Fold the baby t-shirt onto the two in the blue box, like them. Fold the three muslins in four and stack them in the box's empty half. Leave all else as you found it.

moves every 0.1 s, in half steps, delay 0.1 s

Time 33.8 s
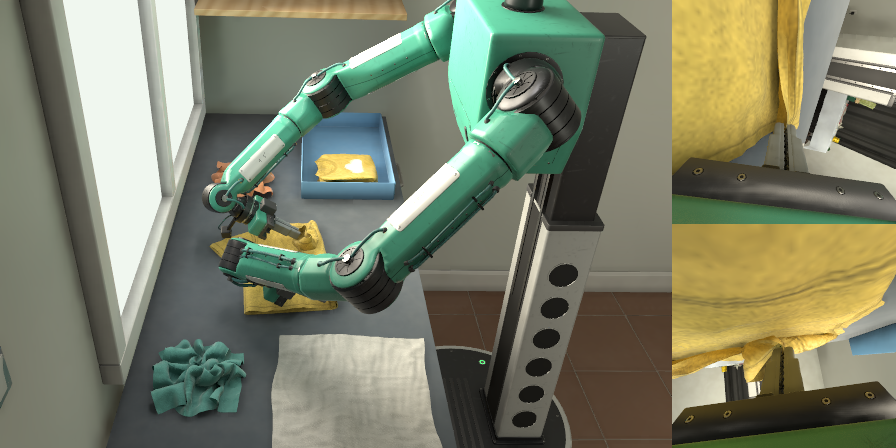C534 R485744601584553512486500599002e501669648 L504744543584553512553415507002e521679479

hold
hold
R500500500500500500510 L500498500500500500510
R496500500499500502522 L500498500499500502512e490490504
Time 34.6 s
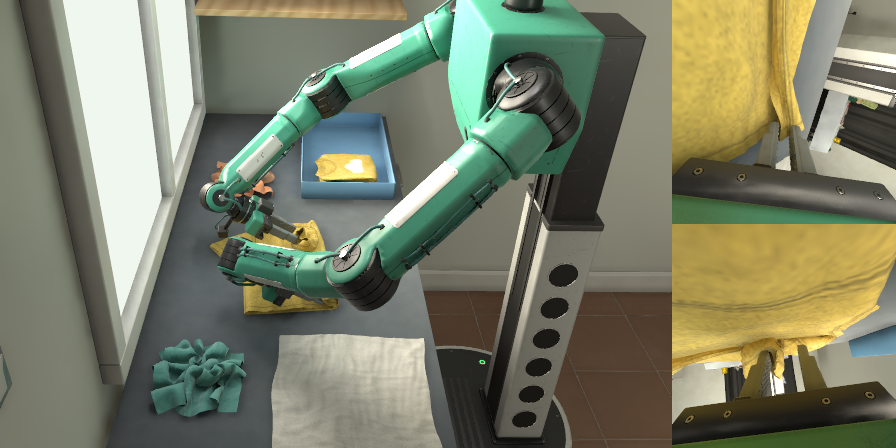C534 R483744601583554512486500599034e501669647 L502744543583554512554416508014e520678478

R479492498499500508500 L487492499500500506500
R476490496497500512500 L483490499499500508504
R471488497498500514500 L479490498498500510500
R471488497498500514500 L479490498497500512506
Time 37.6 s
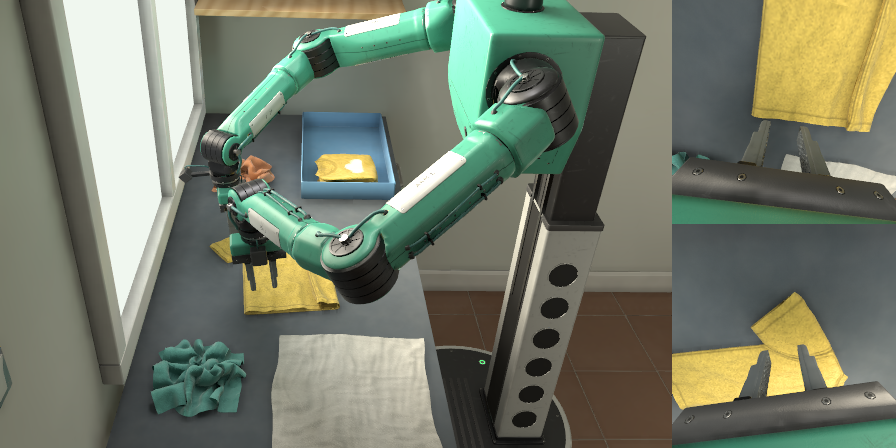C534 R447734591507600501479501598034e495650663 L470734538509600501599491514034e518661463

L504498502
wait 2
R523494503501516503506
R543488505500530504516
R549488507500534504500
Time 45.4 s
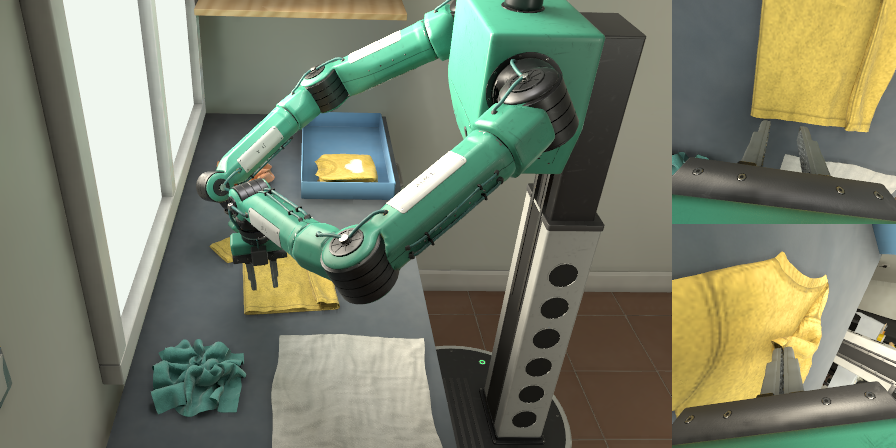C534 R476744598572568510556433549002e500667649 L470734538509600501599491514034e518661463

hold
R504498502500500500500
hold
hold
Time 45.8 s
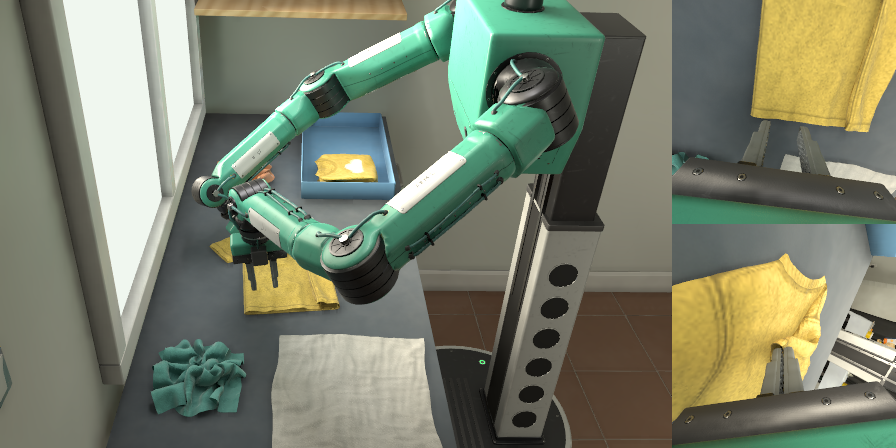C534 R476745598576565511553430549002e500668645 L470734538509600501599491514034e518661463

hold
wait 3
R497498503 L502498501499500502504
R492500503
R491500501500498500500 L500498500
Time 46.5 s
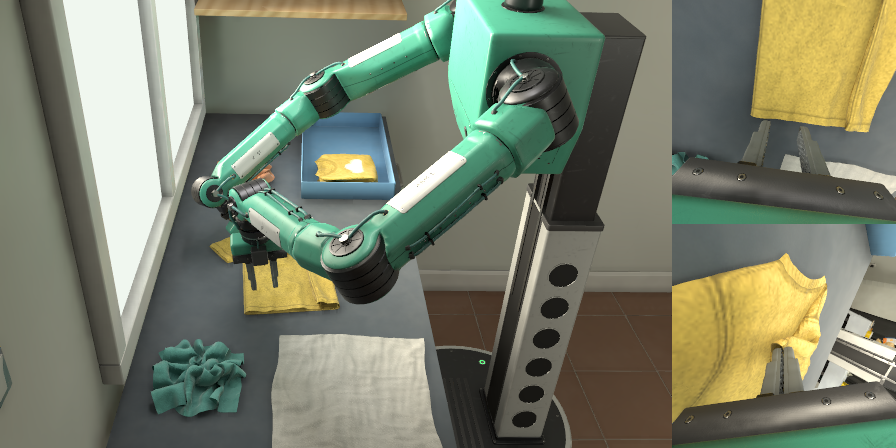C534 R475745598576565510553430549002e500668644 L470734538509600501599491514037e518661463

R493498501
R493496501 L499498502502500501500
R493496501500500500510 L499500502
R495498502 L500500500499500502500
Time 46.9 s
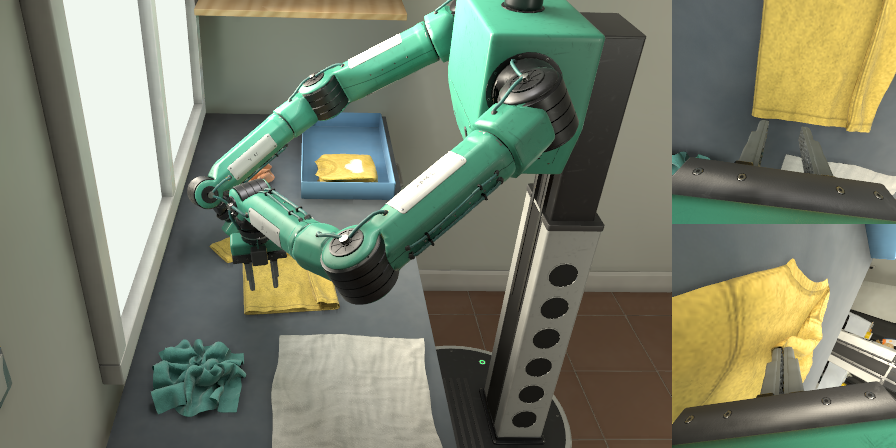C534 R473745598576564511552430549002e500667641 L470734538508600501599492514038e518661463

R497496501499500502511 L500500500
R496494500500500504500 L498500499
R496492500500500506500 L497502501
R492490499498500510500 L497502501501500503500
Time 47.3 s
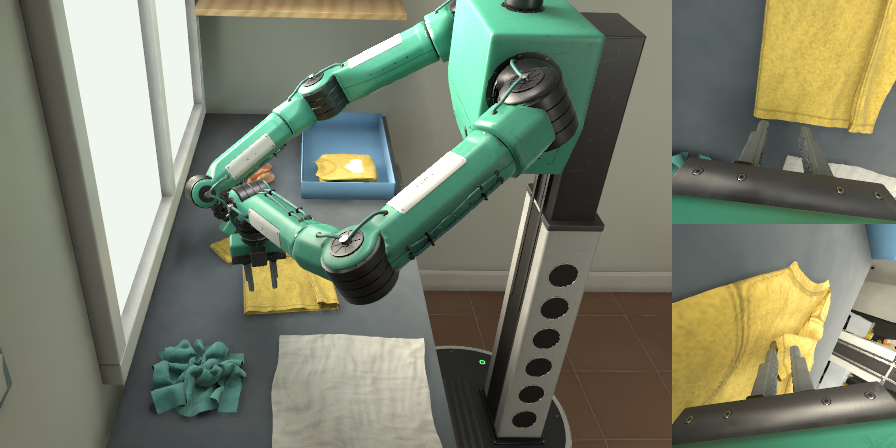C534 R471745598575565511553431549016e499667639 L469735538507600501599493514038e518661463

R486488498497500512504
R479484498496498516500 L498502499499500502500
R476484496495496517508 L497504501499500502500
R473484497494498519500 L497504501
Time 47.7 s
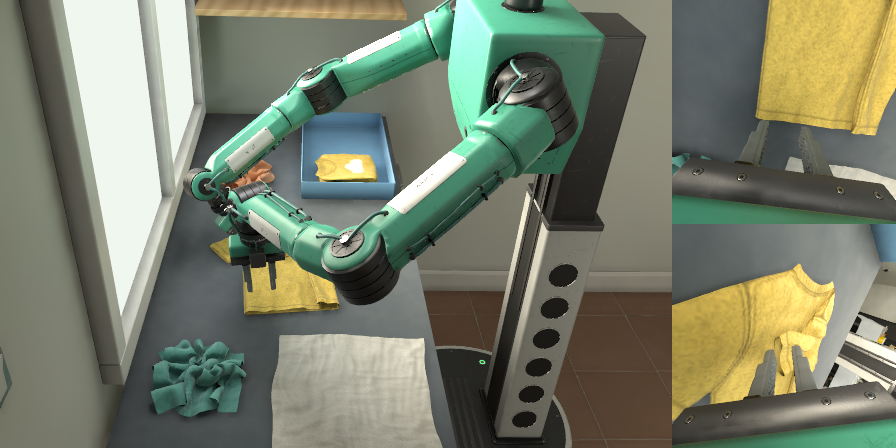C534 R468743597569572510559437551020e498664643 L468736538506600501599494514038e518662463

R474488496493498521506 L498502499499500502500
R471492497495496522500 L498504499
R471496497495496522500 L497504501501500503500
R473500493494498524500 L497504501
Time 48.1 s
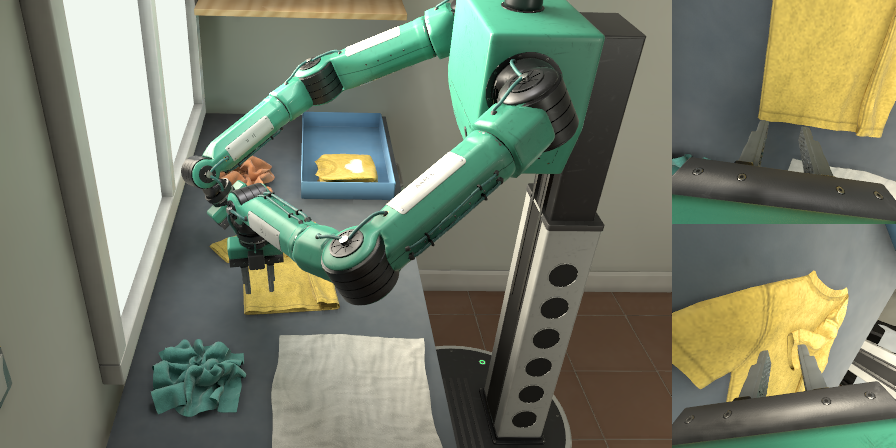C534 R461740596557582509566448554034e496660648 L467737538505600501599495514038e518662464

R470500494494498526500 L498506499499500502500
R467500495493496527500 L497508501
R468500493494496530500 L496508500499500502500
R469500491495496528500 L496508500
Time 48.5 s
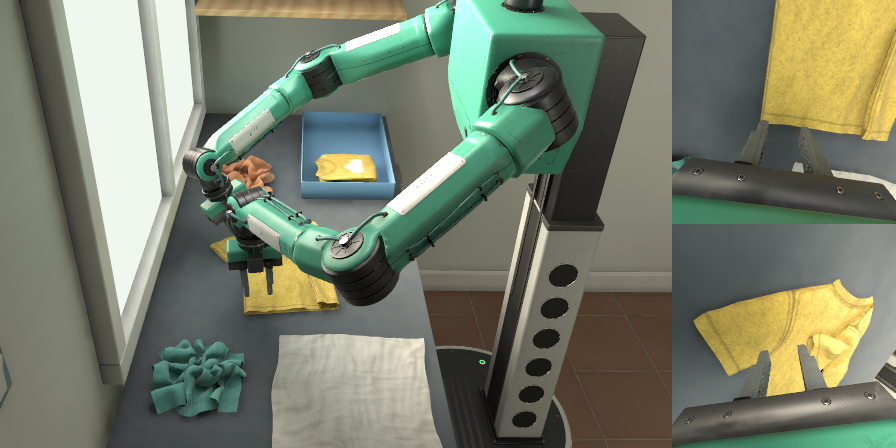C534 R454741594540591506573464558034e496658652 L466739538504600501599496514038e518663464

R468502493496496526500 L498510499501500503500
R473502493496496526500 L498510499
R476502494494496524500 L498510499499500502500
R479502498496496520500 L497510501
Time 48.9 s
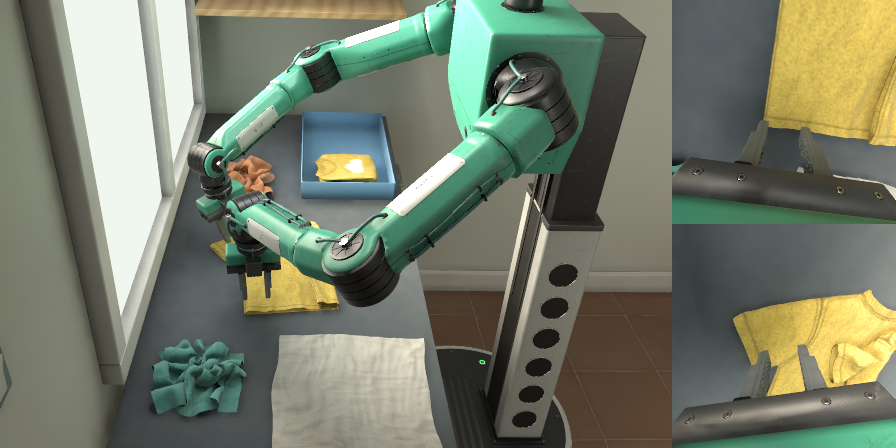C534 R447741592521598503577482561034e496656656 L465741537503600501599497514038e518664465

R482504497497498518500 L497512501499500502500
R488504497498498514500 L496512500
R492504499498498510500 L498510499499500502500
R494506500499498508500 L498508499
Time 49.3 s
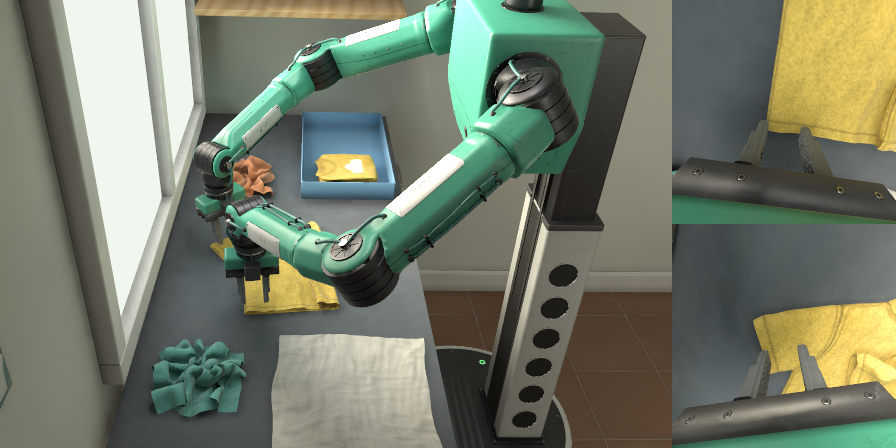C534 R443743591507600501577493563034e496656658 L464744537502600501599498514038e518665466

R496510500500498506500 L497508501499500502500
R497512501500498506500 L499508502
R497514501498500506500 L500508500499500502500
R499516502498500504500 L498508499
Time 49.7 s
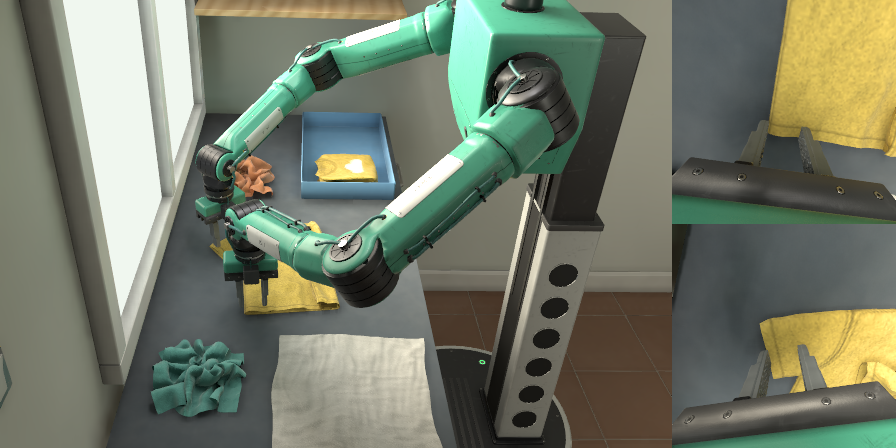C534 R441745591502600501576498565034e496657659 L463746537501600500599499514038e518666467

R499516502 L497506501501500503500
R500510500
L503500499
Le494494504
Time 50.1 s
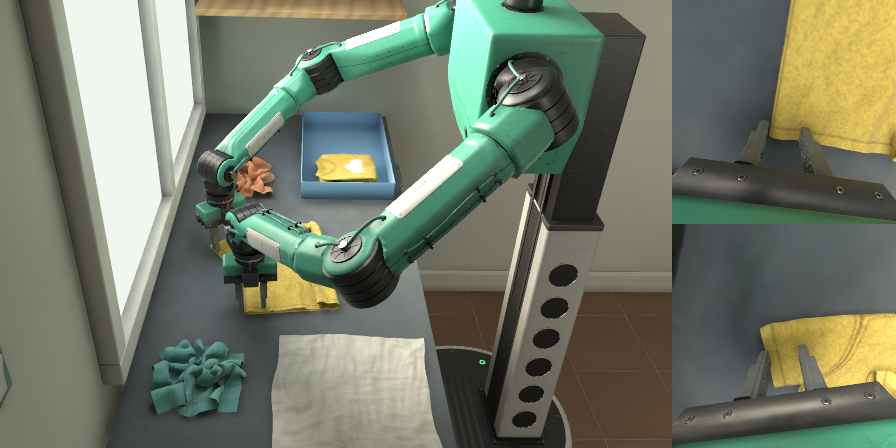C534 R441748591501600500576499565034e497658658 L463748537500600501599500514038e518667467

hold
hold
hold
hold
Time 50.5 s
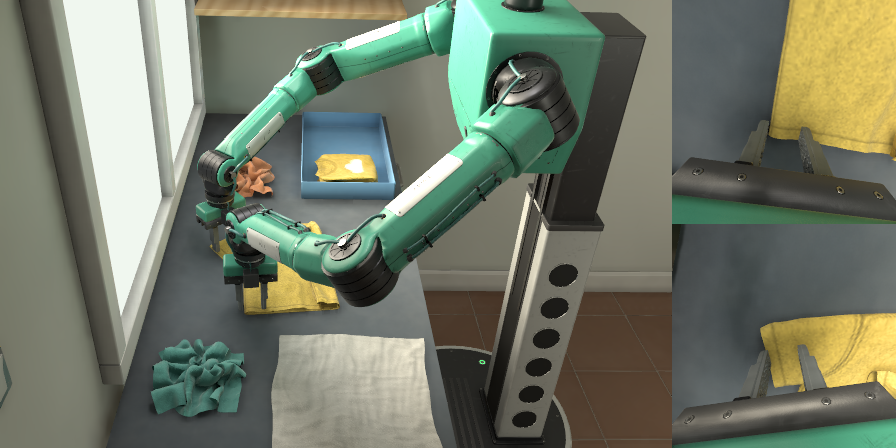C534 R441748591501600500576499565034e497658658 L463748537500600501599500514038e518666467

hold
L499496502
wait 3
L502500501
R504502502 L502502501
R504504502499500502496 L504504500500500500495
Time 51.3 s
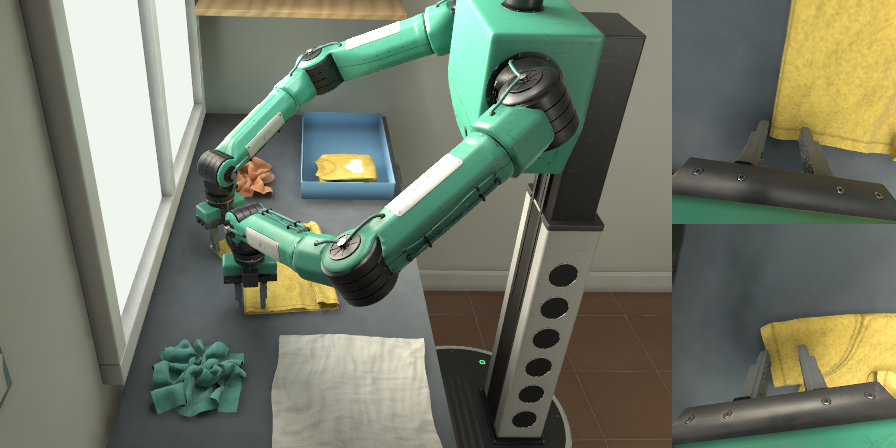C534 R441748591501600500576499565034e497658658 L462748537500600501599500514038e518666467

R506504502 L506504500
R505502504500500500496 L506504500500500500495
R507504505 L506502500
R507504505500500500495 L506502500500500500496
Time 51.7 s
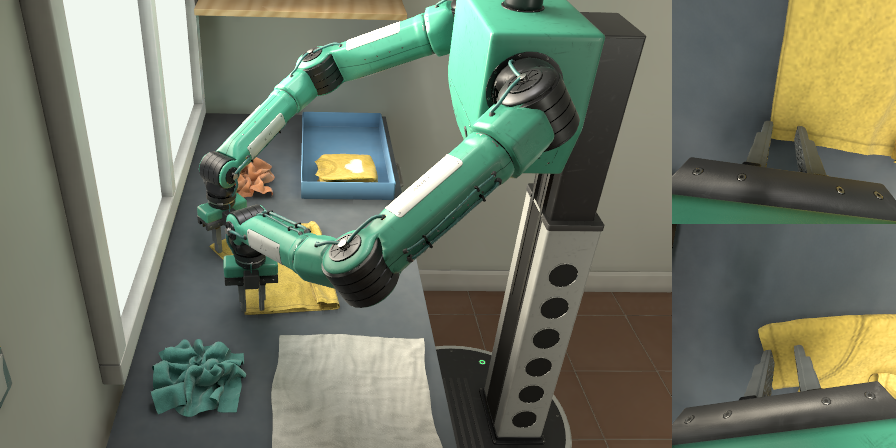C534 R441749592500600500576500565026e497659658 L463749537500600501599500514028e518666467

R507504503 L508504501
R506502502500500500496 L507504503500500500494
R505504504 L507504503
R507504505500500500495 L508506501500500500496
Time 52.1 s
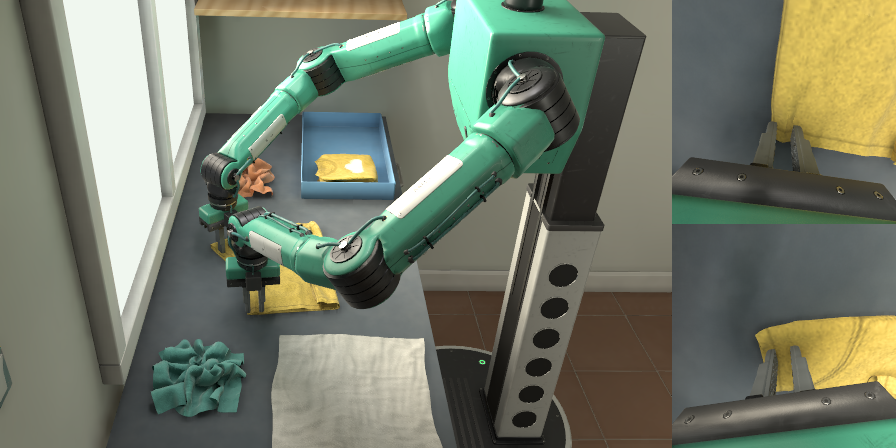C534 R442750592500600500576500565017e497659659 L464750537500600501599500514018e519667467

R507504505 L510504502
R507504505500500500497 L510504502498500499495
R506504507 L510504502
R506506507501500498497 L508506501500500500497
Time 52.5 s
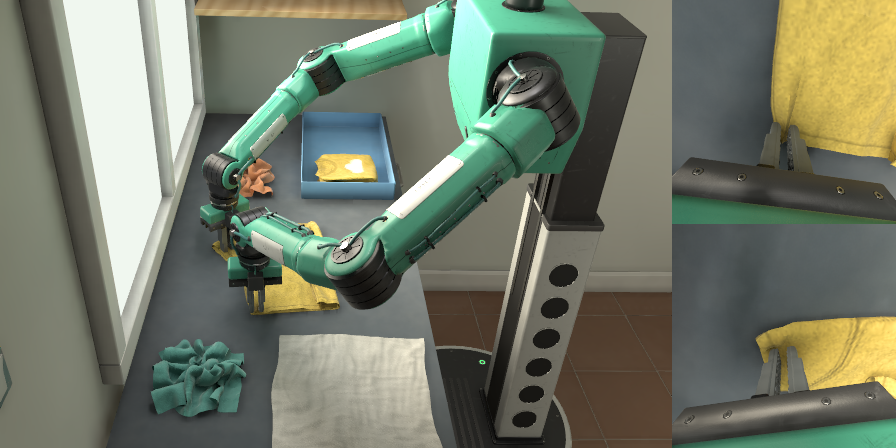C534 R442751592500600500576501565009e498659660 L465750538499600500599500514009e519667467

R508504508 L510506502
R508504506 L511504500
R508504506 L511504500
L510506502
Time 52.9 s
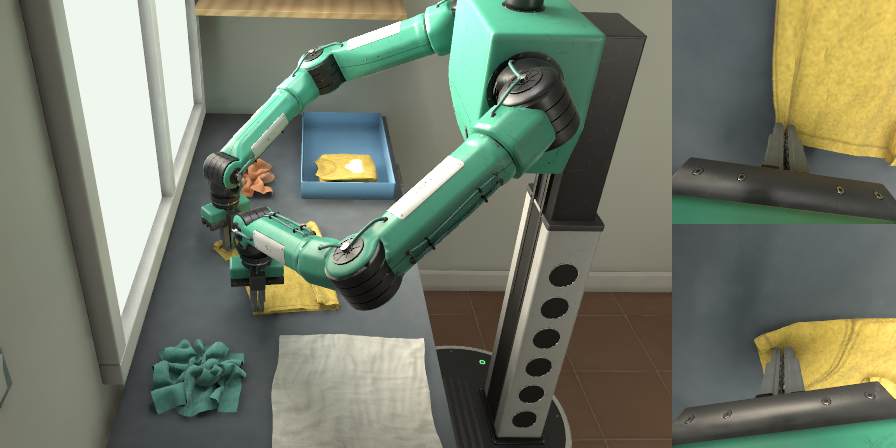C534 R443751593500600500576500565003e498659660 L466750538499600500599501514003e519667466

L508506501
R505506504
hold
hold
R505492504503506503500 L506498500499500502500
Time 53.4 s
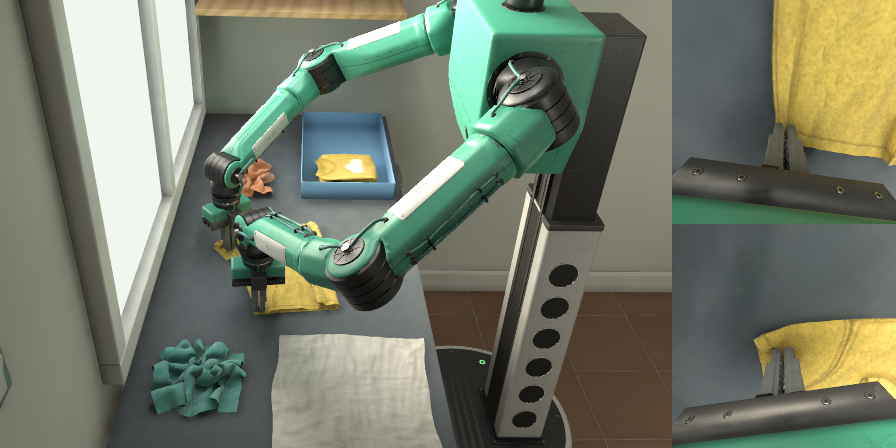C534 R443751593500600500576500565003e498659661 L466750538499600500599501514003e519667466

R507480503503510508500 L508492501501500509500
R506472502504512510495 L506488500502502512500
R508468501504514510500 L504486500499502513500
R511468500504514510500 L504486502499500513500
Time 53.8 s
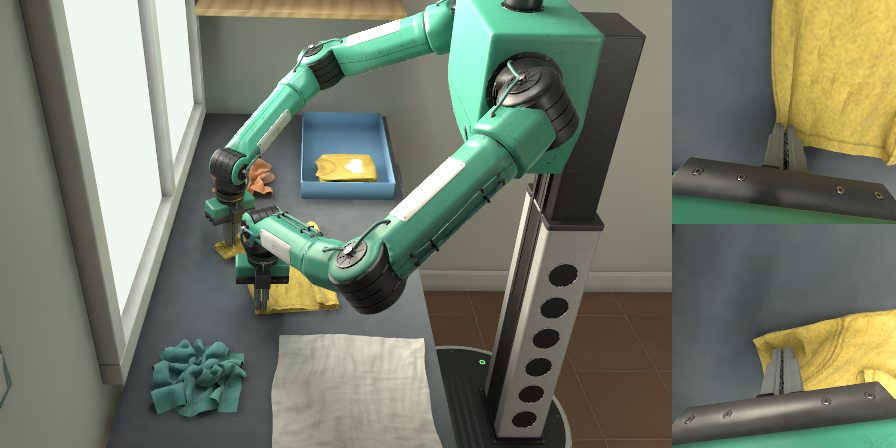C534 R444747594494600502581503559001e498657664 L467749538493600501599507514003e521667464

R512470503504514510500 L504488502501500513500
R514470504502516512500 L506488500500502515500
R516470502501516513500 L508486501500502515500
R521470502503516514500 L508486501500502515500
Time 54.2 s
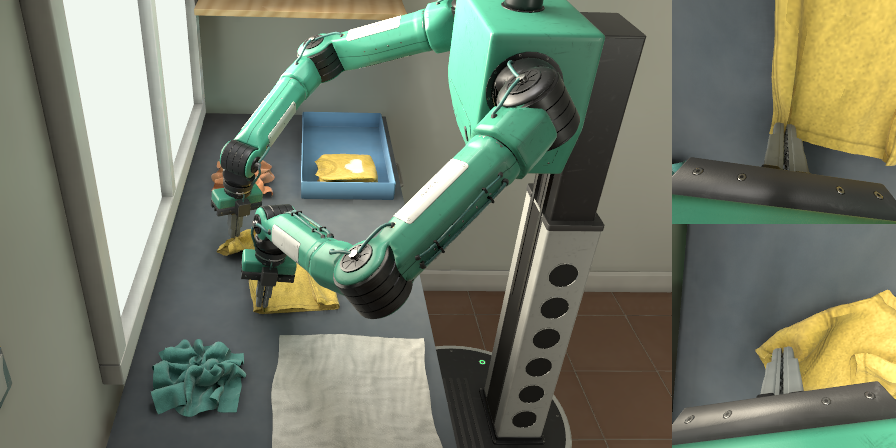C534 R447740594486599505586509549001e497654668 L468746538482598501598518513003e523666461

R523472503503516514500 L508488501500500515500
R527474503503516514500 L510488502499500517500
R529476503503518514500 L512488503499502517500
R530478506501518513500 L514488504499502517500
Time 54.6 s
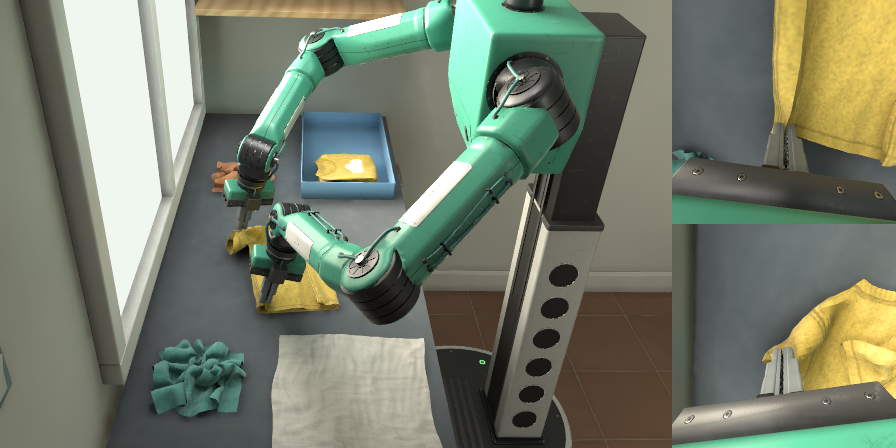C534 R452735595476597510590518539001e498652672 L470744538470596501595529512003e525667458

R533480505500516515500 L513490501499500517500
R537482505500518515500 L514492502501500518500
R539484505499518517500 L516492502501502518500
R539488505499518517500 L514494502499502519500
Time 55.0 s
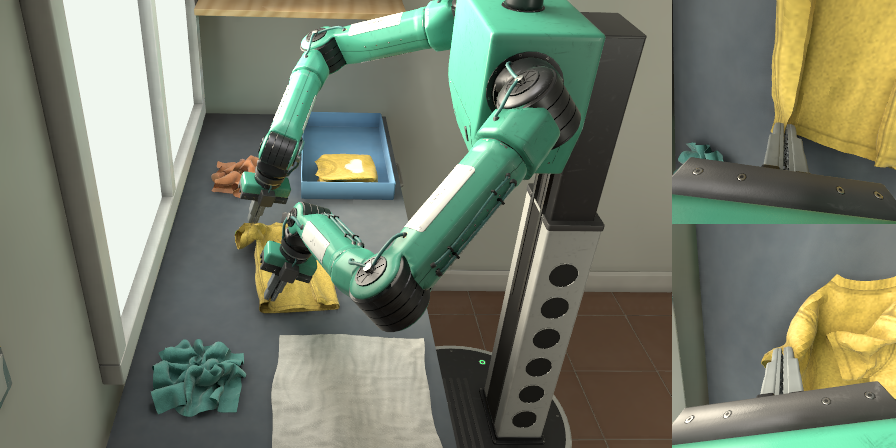C534 R459731596467594513592529526001e499652675 L473742539458591501590541512003e529668455

R539494505499518517500 L514494504499502519500
R536498506499516517500 L514496504499502517500e510508496
R536500506499516517500 L514496502501500518500e510508496
R536502506498516516500 L514498502501500518500
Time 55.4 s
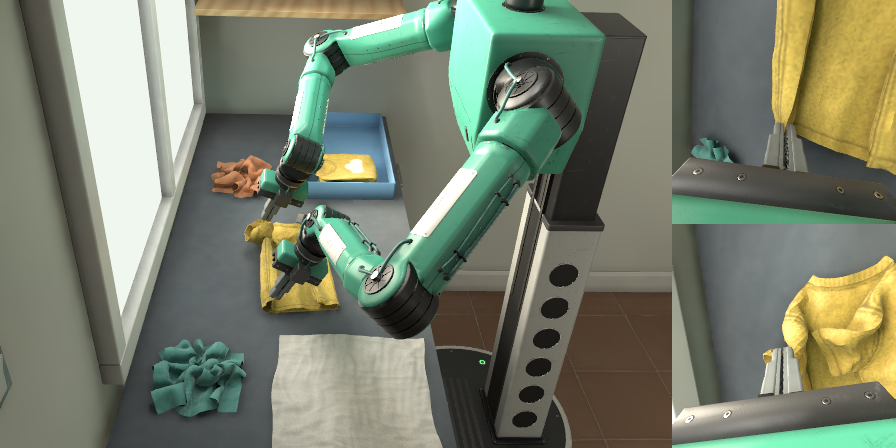C534 R467729597457589517590541514001e501655677 L475741539446584501584553510003e532670454

R537504505498516516500 L514500504499502517500
R533508505497516518500 L512500503499502517500
R531512504497516518500 L512502503499500517500
R526514504498514516500e501512487 L513502501499500517500
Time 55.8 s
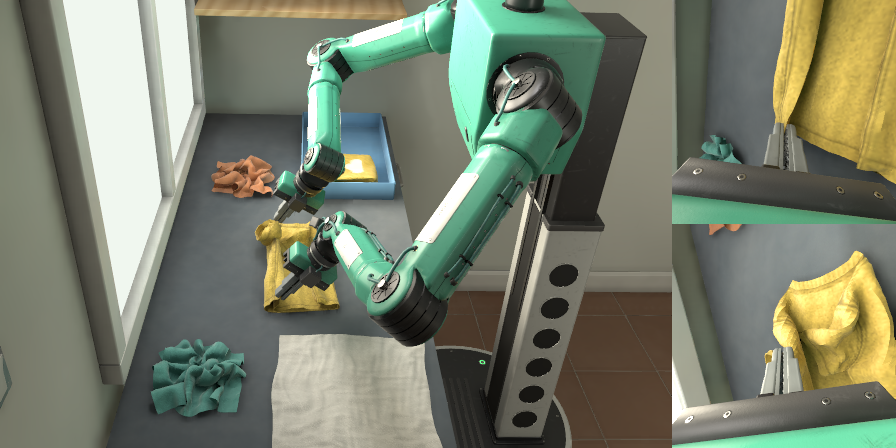C534 R474731598448583521585552502001e503660676 L478741539436577502577564510003e536673453

R524516504498514516500e492498482 L510502502499500517500
R521514502495514517500e488494478 L508504501499500517500
R518516503496512516500e488494478 L508504501500502515500
R516518502496510516500e487494473 L506504500498502514500
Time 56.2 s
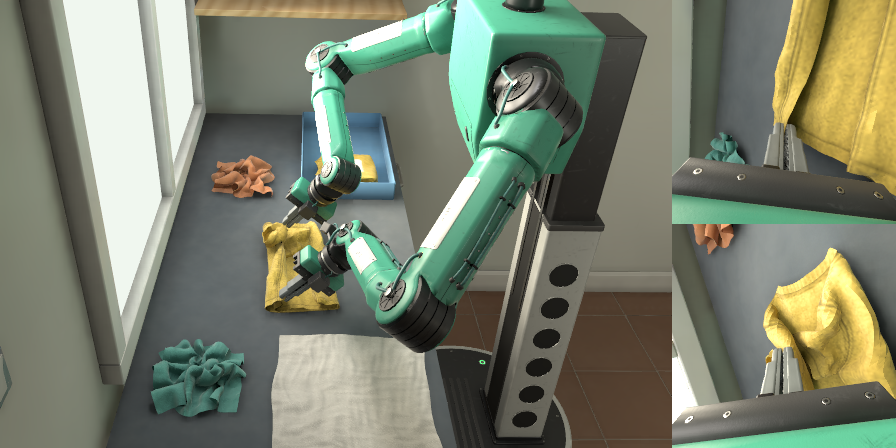C534 R479735598441577524578562492001e502661673 L480743540427568502568573509003e539676453

R514518504496512516500e490496472 L504502502498500514500
R510516502496512514500e493502475 L506504502500500515500
R508516501495510513500e496506479 L506504502501500513500
R506516500495508513500e498508480 L504504502499502513500
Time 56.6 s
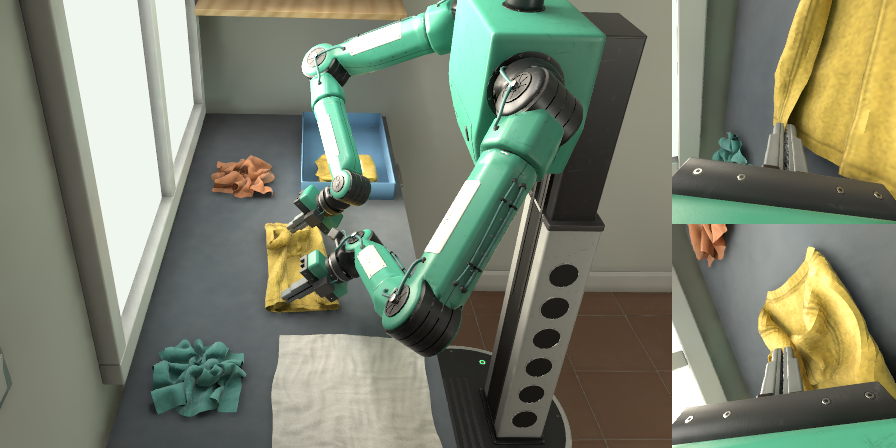C534 R481739599435571527569570484001e500661667 L480744540420560502560580509003e542679454

R504514502497508512500e497506481 L504502502500502511500
R503508503499504508500e498504488 L504500502500500506500
R502502501 L502500501
hold
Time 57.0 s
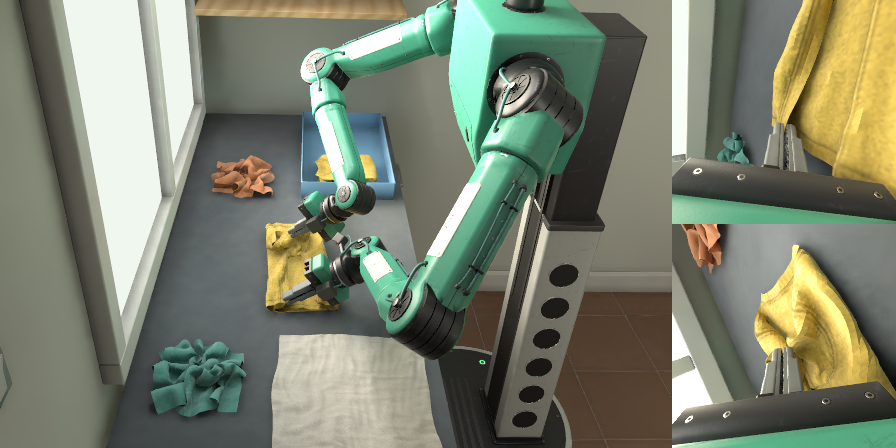C534 R481741599431567528563575479001e500662664 L481744540417555502555583508003e544681454

hold
R504498500498500499500e497494497 L507500503500500496500
R507498499e492488492 L514504504500500489500
R507500499498502499500e490486487 L516504502500500489500
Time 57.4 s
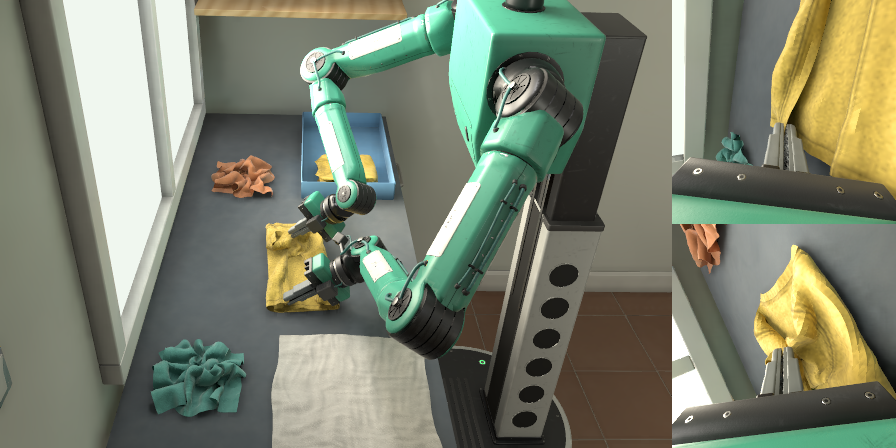C534 R482741599431567528564574479001e500662664 L481745540418557502557582508003e543681454

R507500499499502497500e491486490 L516502502500500489500
R506498500e495492496 L516502504499500491500
R509498499498500499510e498498499 L514500504500500494507
R509498499498500499509 L512498503500500496500
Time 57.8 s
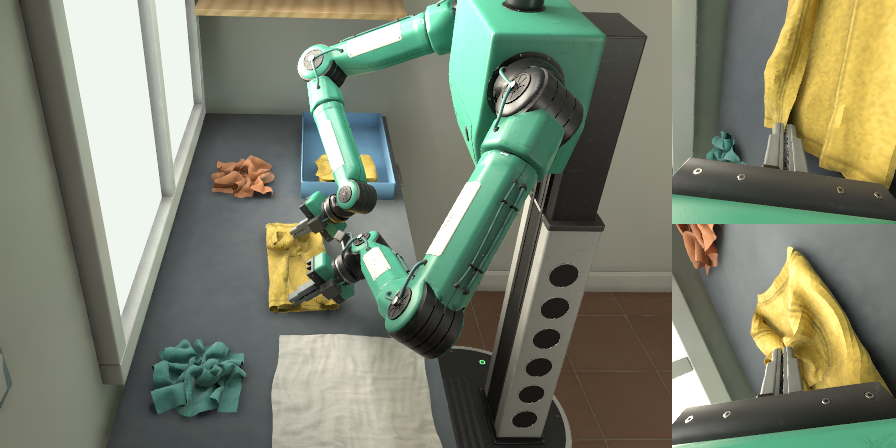C534 R483742598432568528565573478005e498659662 L485746540422563502563577508003e543680454

R509496499499500497504 L510496502499500497507
R509496499 L510498502499500497500
R510496498499500497500 L510496502
R514494497499500497500 L513494501500500496500
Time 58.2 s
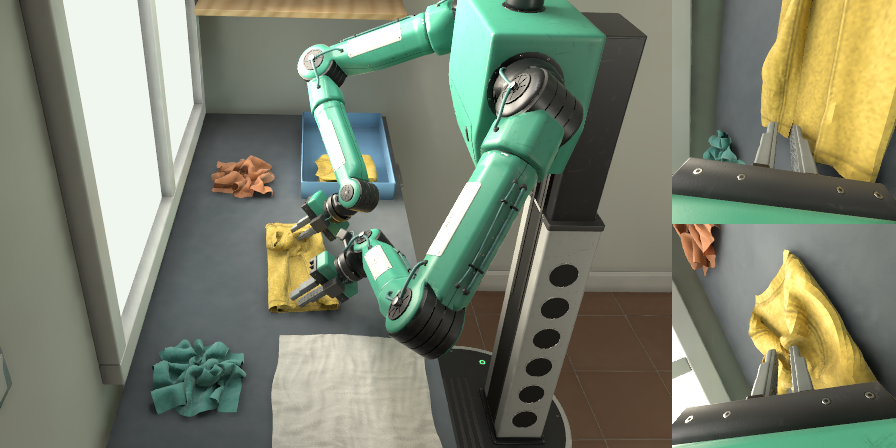C534 R484741598433569527566572477015e498659662 L486746541424565502565576508017e543680454

R519490497498500495504 L514492502500500494504
R523486497496500490500 L519488501500500494500
R525484497495500487508 L522484500499500491508
R525482497495500487500 L523482501499500491500
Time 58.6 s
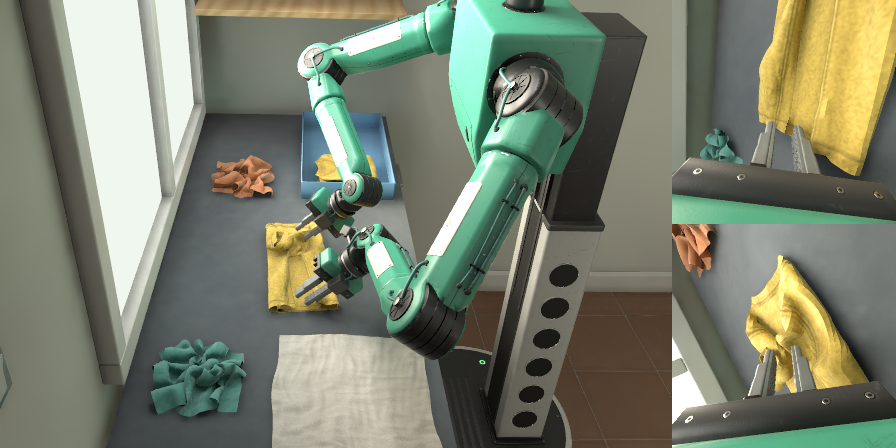C534 R488739597438574525570567476027e498658663 L490744541427569502568572508028e544679453

R523480497494500484512 L523482501500500489510
R515480495494500484500 L522482500499500487500
R508480497492500484510 L518482499499500487500
R503482499492500482500 L518484499500498485500
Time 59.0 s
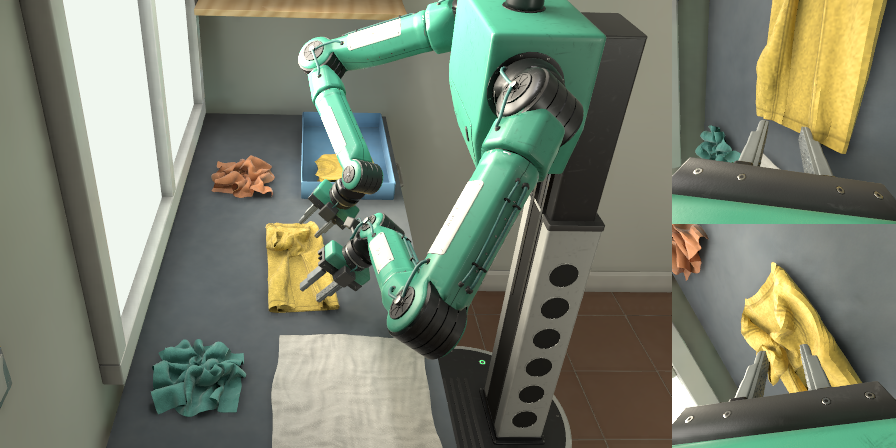C534 R492735596446582522577558473048e498656666 L494740541434575502575566508039e543678451

R503482499492500482506 L519482497501498483500
R501482498491500481500 L518482494501498481500
R501480498490500478500 L516482494500496478500e484476491
R500480500490500476500 L516482494502496475500
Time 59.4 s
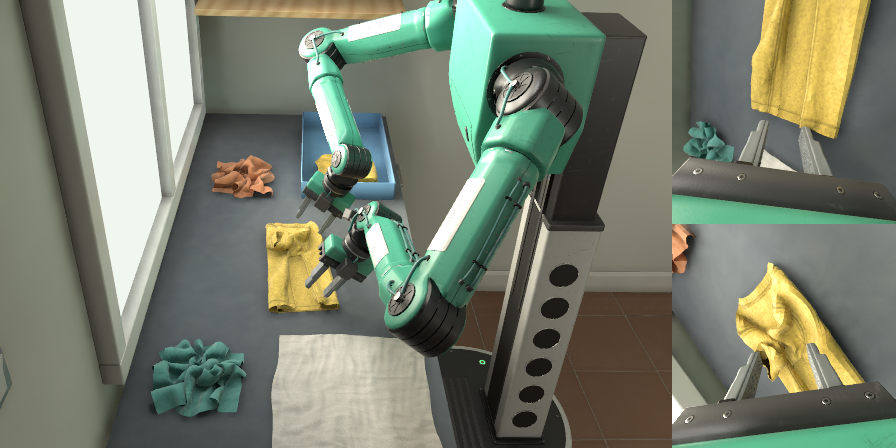C534 R492731596459590516584544470055e498652672 L498737540444583501583555510039e542675449

R500482500490500476500 L516480492502496475500
R499484502491500475500 L515480489502494475500
R500482500490500476500 L513482490502494475500
R500488500494500484500 L509488495501496483500
